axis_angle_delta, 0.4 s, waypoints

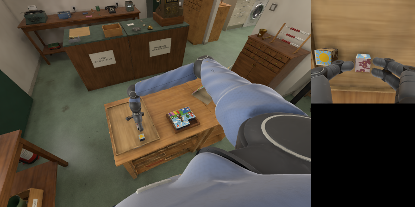R 656 -171 43, 0 0 -100, 99 -11 0, 44, tips 0 -34 158, 15 33 160, -15 33 161. Base. Head -28 50. Camera 126 -43 959, 56 -30 -77, -47 -88 0

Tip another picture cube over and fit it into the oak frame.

position: 0.0 0.0 0.0; rotation: 0.49 -0.87 -0.01 0.1; gripper: 2.4; thumb: 0.0 0.8 0.0; index: 0.0 -0.8 0.0; middle: 0.0 -0.8 -0.1
base: 0.0 0.0 0.0
head: 0.1 0.0
